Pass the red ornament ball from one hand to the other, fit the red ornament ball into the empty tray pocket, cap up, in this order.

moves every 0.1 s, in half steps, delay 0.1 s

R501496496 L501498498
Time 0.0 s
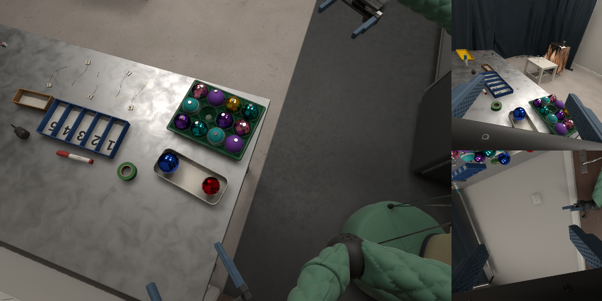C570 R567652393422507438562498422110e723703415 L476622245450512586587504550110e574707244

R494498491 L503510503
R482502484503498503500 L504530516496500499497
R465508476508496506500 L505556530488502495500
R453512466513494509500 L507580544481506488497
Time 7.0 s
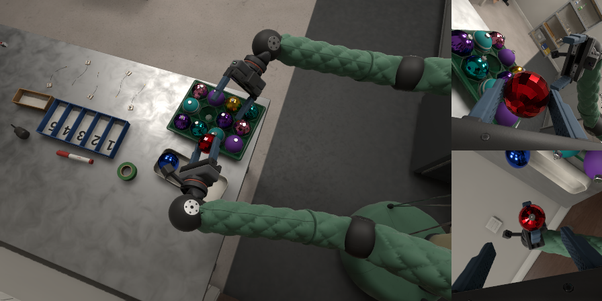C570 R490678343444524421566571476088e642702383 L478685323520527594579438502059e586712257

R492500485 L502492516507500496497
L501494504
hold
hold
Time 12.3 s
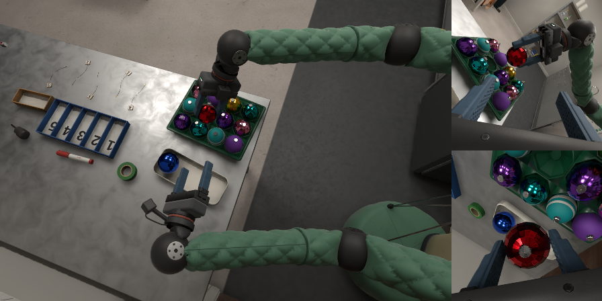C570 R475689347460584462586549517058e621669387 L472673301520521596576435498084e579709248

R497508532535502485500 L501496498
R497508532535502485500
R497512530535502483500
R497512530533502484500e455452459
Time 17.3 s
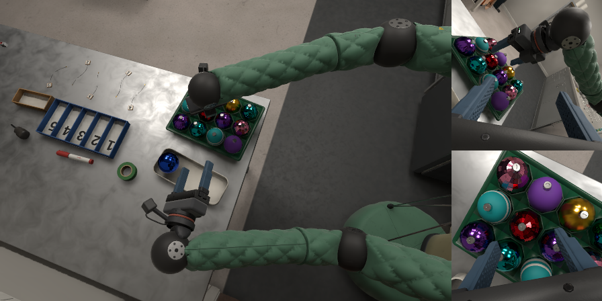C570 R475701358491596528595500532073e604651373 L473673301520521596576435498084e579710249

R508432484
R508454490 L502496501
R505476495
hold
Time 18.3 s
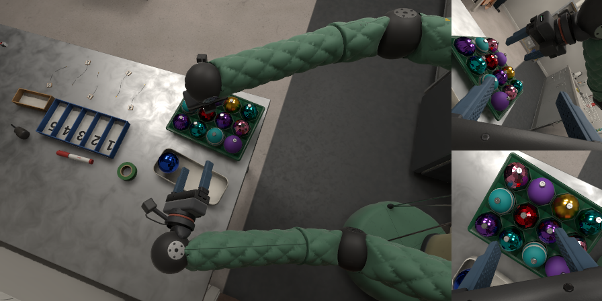C570 R476688354491596528595500532073e603644375 L472673301520521596576435498084e579710249

hold
R504498501
hold
hold
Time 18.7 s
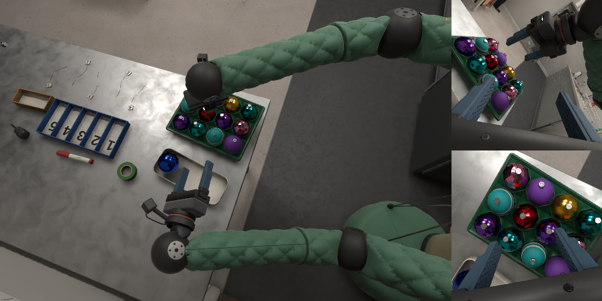C570 R476688354491596528595500532073e604645375 L472673301520521596576435498084e579710249

hold
hold
hold
hold
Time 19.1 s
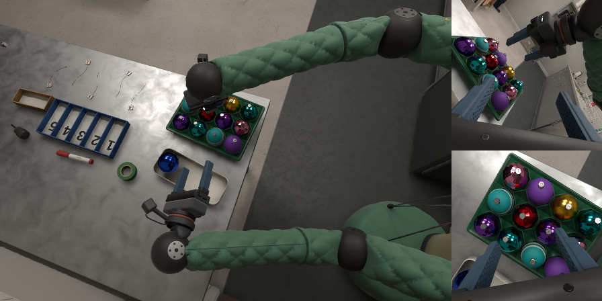C570 R476688354491596528595500532073e604645375 L472673301520521596576435498084e579710249

done
